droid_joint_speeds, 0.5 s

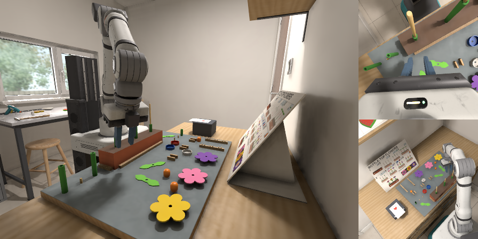R joints 39 26 101 -4 72 -12, 409 -300 109, -28 15 -95, 43 90 2, 29. Torso joints 397. Camera 748 -665 281, -39 90 -21, 91 40 2

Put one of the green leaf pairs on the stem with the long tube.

[-0.08, 0.12, -0.08, 0.08, -0.51, -0.38, 0.71, 0.000]
